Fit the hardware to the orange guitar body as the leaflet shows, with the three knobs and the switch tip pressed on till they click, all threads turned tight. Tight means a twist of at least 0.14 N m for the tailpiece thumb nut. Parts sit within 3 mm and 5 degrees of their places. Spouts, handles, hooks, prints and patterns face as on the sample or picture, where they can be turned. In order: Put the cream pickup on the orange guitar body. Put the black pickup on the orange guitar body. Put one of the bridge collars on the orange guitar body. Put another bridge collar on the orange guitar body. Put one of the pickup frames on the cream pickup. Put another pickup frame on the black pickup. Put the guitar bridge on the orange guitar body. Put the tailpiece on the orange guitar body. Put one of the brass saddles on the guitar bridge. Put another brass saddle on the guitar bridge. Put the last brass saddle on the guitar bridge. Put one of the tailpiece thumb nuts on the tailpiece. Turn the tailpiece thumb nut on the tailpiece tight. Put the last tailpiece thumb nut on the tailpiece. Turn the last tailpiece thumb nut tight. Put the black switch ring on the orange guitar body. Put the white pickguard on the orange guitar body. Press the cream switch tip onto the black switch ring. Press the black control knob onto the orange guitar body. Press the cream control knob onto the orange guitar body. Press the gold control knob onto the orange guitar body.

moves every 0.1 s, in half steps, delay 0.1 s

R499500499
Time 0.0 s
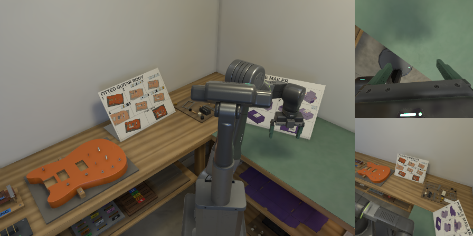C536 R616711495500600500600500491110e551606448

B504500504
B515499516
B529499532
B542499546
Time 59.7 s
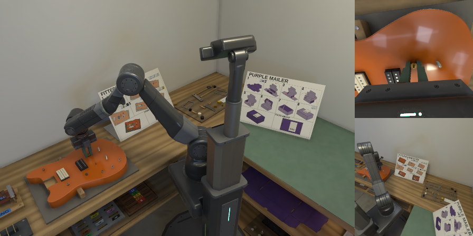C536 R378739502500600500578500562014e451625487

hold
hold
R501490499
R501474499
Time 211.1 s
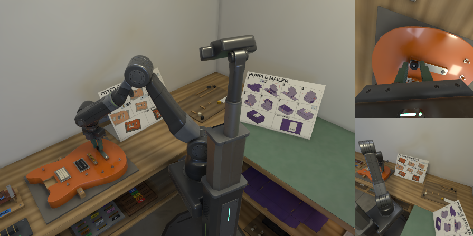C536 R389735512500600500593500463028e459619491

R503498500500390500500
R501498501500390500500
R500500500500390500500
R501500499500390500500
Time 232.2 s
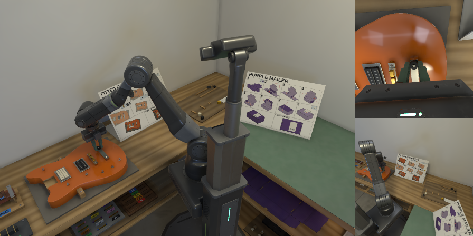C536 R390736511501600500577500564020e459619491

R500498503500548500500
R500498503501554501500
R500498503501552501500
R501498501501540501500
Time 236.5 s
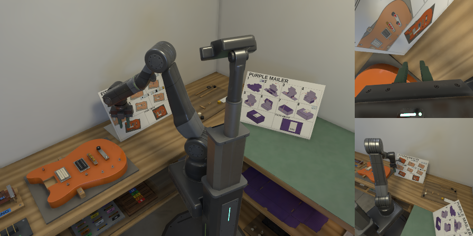C536 R422727545500600503600500501028e480609502

R579498576504490501500
R578498578503490500500
R576500576503492500500
R576500576504492499500
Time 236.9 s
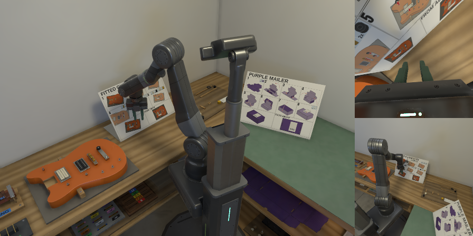C536 R439727562498600505600502508028e488608507

R578498578504492499500
R578498578503490500500
R578500578503490500500
R576500576503492500500
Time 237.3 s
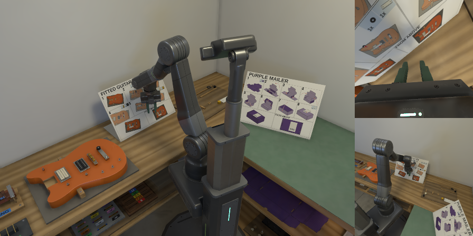C536 R456727579497600506599502515028e493608514

R576498576503492500500
R576498576504492499500
R576500576504490499500
R575500578504490501500
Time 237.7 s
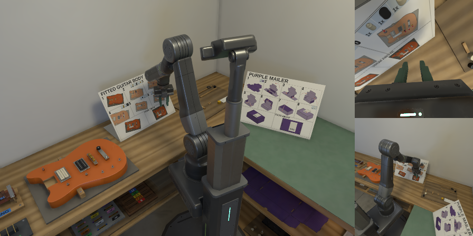C536 R473727596497600508598501522028e497609522

R576498579504492501500
R578498578503492500500
R576498576504492499500
R575498575504490499500
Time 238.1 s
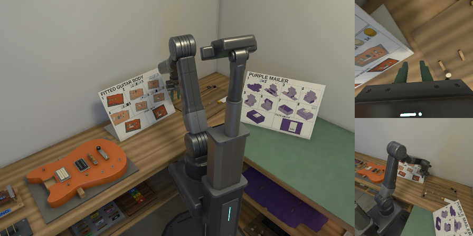C536 R490727614495599510596502529028e501613533

R576498574503490500500
R578500575503492500500
R576498576503492500500
R575498575503492500500
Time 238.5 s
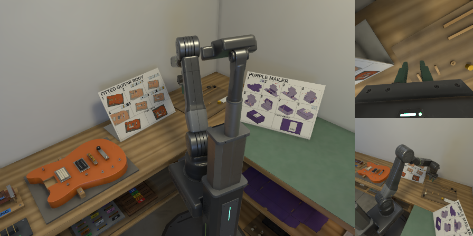C536 R507727631494599511594502535028e507618544

R575498575506492500500
R575498575506490500500
R575498575503490500500
R575500575503492500500
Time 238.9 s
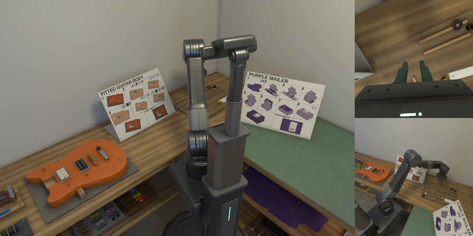C536 R524727648493599513591501542028e514626556

R575498575503492500500
R575498575503492500500
R575498575506492500500
R575506575506490500500
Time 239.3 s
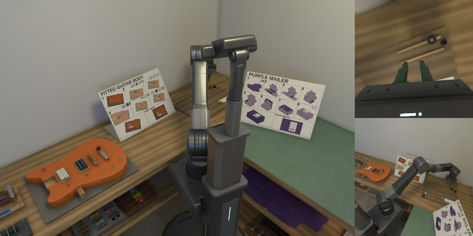C536 R540727665491599514588501548028e523638569

R574516574503490500500
R567534566503492500500
R553552555503494500500
R535550536503496500500
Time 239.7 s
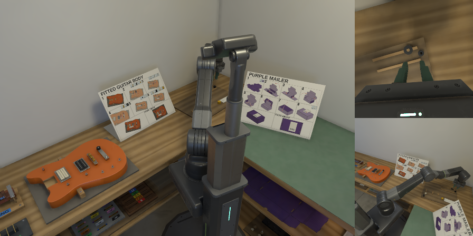C536 R556733680490598515584501554028e532659583

R515534516
R504514501
hold
hold
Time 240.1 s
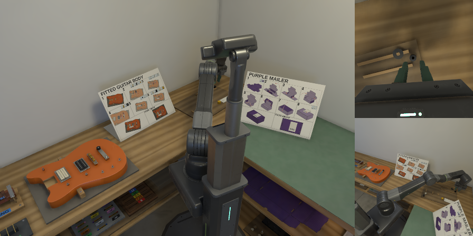C536 R559740684489598515584500555028e535671588

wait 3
R496496496
R494496494
hold
hold
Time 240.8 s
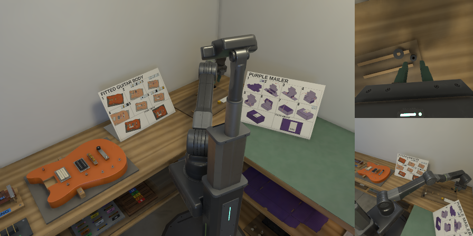C536 R559739684490598516584500555028e534670587

hold
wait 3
R497502500
R496508501
R494520503
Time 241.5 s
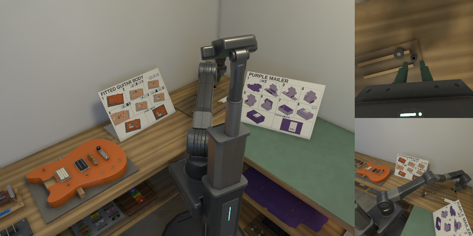C536 R559740684490598516584500555028e534670587

R494528503
R493534504
R494534503
R496524501
